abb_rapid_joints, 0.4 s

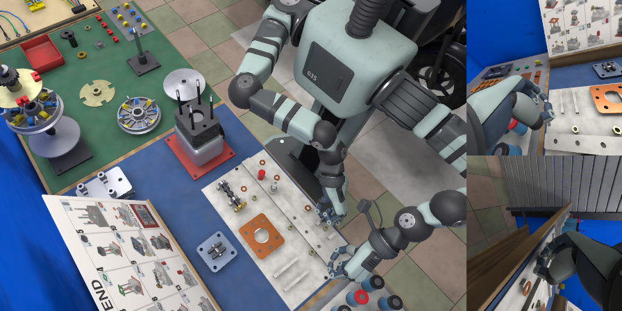R joints 83 -19 89 93 56 45 -100, 348 266 6, 57 2 -82, -4 100 0, 0, tips 15 30 90, 16 47 92, 6 37 56, -8 35 50. L joints 133 93 65 126 63 11 -24, 455 348 108, 21 -45 -87, -91 -42 0, 0, tips 15 -29 90, 16 -46 92, 5 -36 57, -8 -35 51. Torso joints 661. Base. Camera 744 301 880, -34 -35 -88, -76 64 4
T_ROB_R: MoveAbsJ [82.7,-18.9,89.2,92.8,56.2,44.7,-99.7], vmax, fine, tool0;
T_ROB_R: g_MoveTo 0.0;
T_ROB_R: Set_thumb [14.5,29.7,90.3];
T_ROB_R: Set_index [15.5,46.7,91.7];
T_ROB_R: Set_middle [5.8,37.1,55.8];
T_ROB_R: Set_ring [-8.4,35.0,49.9];
T_ROB_L: MoveAbsJ [133.0,93.2,64.7,125.7,63.3,10.6,-23.6], vmax, fine, tool0;
T_ROB_L: g_MoveTo 0.0;
T_ROB_L: Set_thumb [14.8,-29.0,90.4];
T_ROB_L: Set_index [15.5,-45.9,92.0];
T_ROB_L: Set_middle [5.2,-36.4,57.1];
T_ROB_L: Set_ring [-8.3,-34.7,50.9];
Set_torso [660.8];
Set_base [0.0,0.0,0.0];

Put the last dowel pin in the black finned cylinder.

T_ROB_R: MoveAbsJ [83.3,-19.0,90.0,92.9,57.1,44.4,-99.1], vmax, fine, tool0;
T_ROB_R: Set_thumb [15.4,32.5,89.2];
T_ROB_R: Set_index [15.9,44.1,90.6];
T_ROB_R: Set_middle [5.8,37.3,55.5];
T_ROB_R: Set_ring [-8.3,35.0,49.8];
T_ROB_L: Set_thumb [15.6,-32.0,89.3];
T_ROB_L: Set_index [15.8,-43.3,90.6];
T_ROB_L: Set_middle [5.2,-36.5,57.9];
T_ROB_L: Set_ring [-8.3,-34.7,50.8];
